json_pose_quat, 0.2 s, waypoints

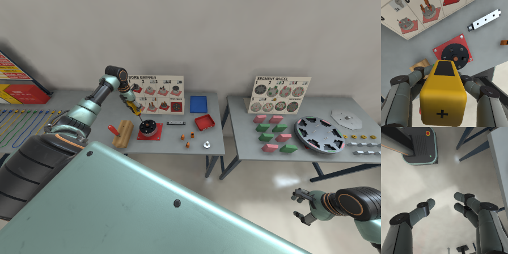R 321 -352 222, -1 0 -100, 100 0 -1, 36, tips 0 -27 146, 12 26 147, -12 26 147. L 451 571 240, 1 1 -100, -10 -99 -1, 36, tips 0 26 145, 12 -27 146, -12 -27 146. Base. Camera 117 32 829, 50 24 -83, 43 -90 0
{"right": {"position": [0.321, -0.352, 0.222], "rotation": [0.003, -0.708, -0.707, 0.001], "gripper": 0.036, "thumb": [0.000, -0.027, 0.146], "index": [0.012, 0.026, 0.147], "middle": [-0.012, 0.026, 0.147]}, "left": {"position": [0.451, 0.571, 0.240], "rotation": [0.006, -0.999, 0.051, -0.005], "gripper": 0.036, "thumb": [0.000, 0.026, 0.145], "index": [0.012, -0.027, 0.146], "middle": [-0.012, -0.027, 0.146]}, "base": [0.000, 0.000, 0.000]}

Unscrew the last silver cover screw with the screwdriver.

{"right": {"position": [0.321, -0.348, 0.222], "rotation": [0.002, -0.708, -0.707, 0.001], "gripper": 0.037}, "left": {"position": [0.449, 0.568, 0.258], "rotation": [0.005, -0.998, 0.066, -0.004], "gripper": 0.021, "thumb": [0.000, 0.001, 0.136], "index": [0.012, -0.006, 0.140], "middle": [-0.012, -0.007, 0.140]}}
